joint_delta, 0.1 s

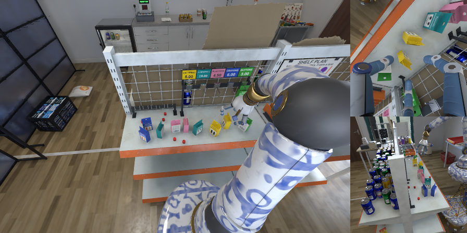R joints 48 10 16 111 16 46 -58, 469 -194 170, 33 8 -94, 90 26 34, 73, tips 0 -44 146, 39 22 146, -39 22 147. Torso joints 558. Base. Camera 19 142 681, 68 -8 -73, -11 -99 0

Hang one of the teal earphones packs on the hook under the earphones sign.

R453485531542490485501499t500500500i500500500m500501501 B500500500
